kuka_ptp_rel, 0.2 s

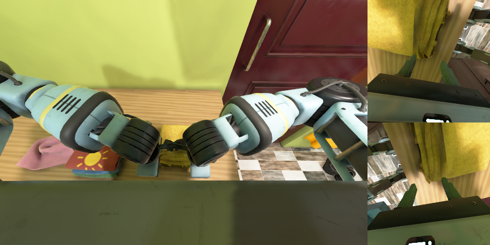R joints 106 19 -95 133 73 -93 25, 302 -43 56, 11 -1 -99, 99 -1 11, 64. L joints 116 28 -104 139 74 -83 22, 306 92 57, 11 0 -99, -99 2 -11, 61. Torso joints 420. Base. Head 0 56. Camera 178 0 485, 56 0 -83, 0 -100 0

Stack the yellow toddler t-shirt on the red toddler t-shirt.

R: PTP_REL {A1 -0.51, A2 0.46, A3 -0.40, A4 -1.48, A5 -0.56, A6 0.74, A7 -1.77}
L: PTP_REL {A1 -0.71, A2 0.23, A3 -0.55, A4 -1.90, A5 -0.46, A6 0.78, A7 -1.95}
L: GRIP(66.4)
